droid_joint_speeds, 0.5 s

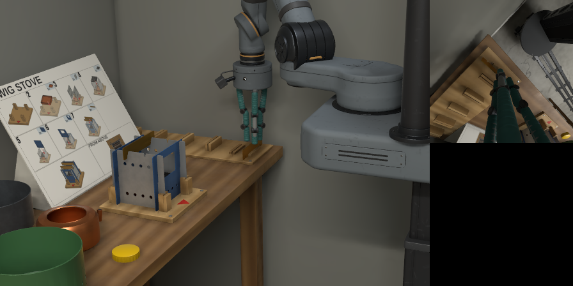R joints 14 31 35 128 -5 20 40, 420 -249 44, 0 0 -100, -100 1 0, 23. Torso joints 826. Base. Camera -261 1404 638, 41 -85 -32, -91 -42 -3

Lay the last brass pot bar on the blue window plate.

[-0.01, 0.02, 0.09, 0.00, 0.03, -0.10, 0.02, 0.82, 0.000, 0.000, 0.000, 0.000]
